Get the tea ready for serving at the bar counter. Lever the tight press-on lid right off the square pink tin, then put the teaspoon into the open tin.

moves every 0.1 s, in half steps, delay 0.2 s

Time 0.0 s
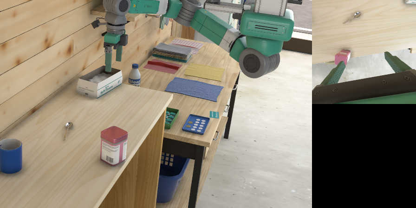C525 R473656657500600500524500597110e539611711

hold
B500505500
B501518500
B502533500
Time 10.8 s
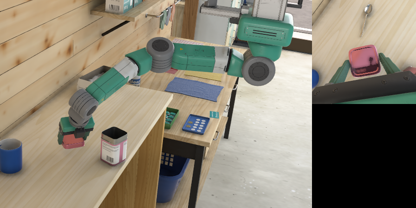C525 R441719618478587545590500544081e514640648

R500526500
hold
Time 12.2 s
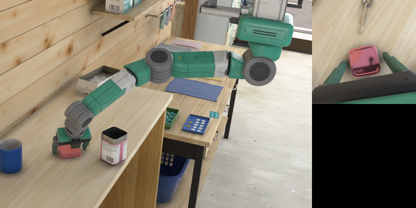C525 R439727618479587545591500542102e515647643

R500490500500502500500
R501476501499506501500
R500456506497510503500
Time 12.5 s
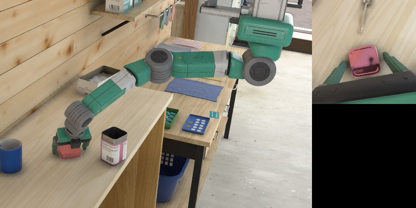C525 R439727618479587545591500542102e515647643

R496444517496516504460
R485452546494522505460
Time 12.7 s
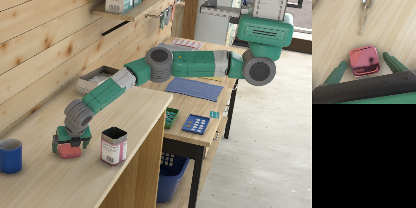C525 R439725618480587546592500540102e514645644

R477470575494526505462
R473484589494526505500
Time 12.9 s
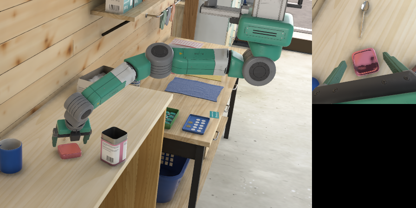C525 R439719620481587545594502535093e514642646

R472490591494524505500
R471490593494524505500
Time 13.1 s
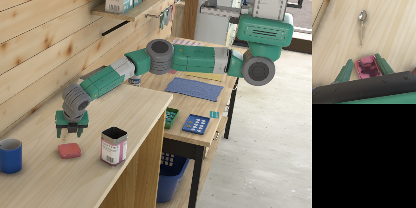C525 R437716628483588545597505526058e514640650

R473496586494524505500
R478518568496522504500
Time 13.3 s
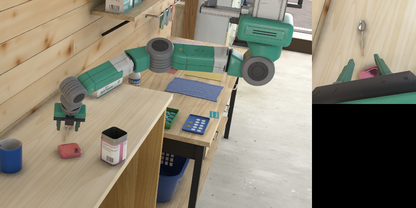C525 R434714637486589544598508516055e515640654

R487538542497518506500
R494538517498512504500
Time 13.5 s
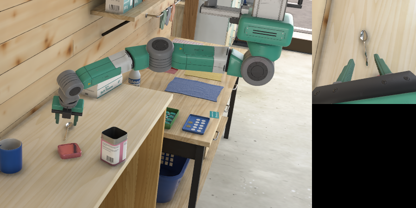C525 R431714647488589543599510507055e515641656

R498530504500506503500
R500516497
